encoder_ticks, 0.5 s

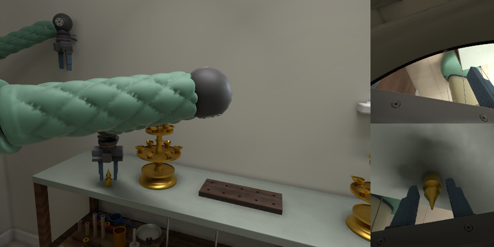R joints 100 27 -114 125 -94 69 39, 548 17 40, 0 0 -100, 85 -52 0, 41. L joints 125 80 -95 115 -71 114 -142, 562 521 430, 0 0 -100, 0 -100 0, 110. Torso joints 610. Base. Camera 150 -852 500, 65 72 -24, 75 -66 6
3185,2350,756,3474,974,2836,2497,41,3475,2962,964,3356,1236,3344,436,110,610,0,0,2048

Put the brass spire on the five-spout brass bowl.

3171,2347,747,3468,956,2830,2500,41,3475,2962,965,3356,1236,3344,436,110,610,0,0,2048
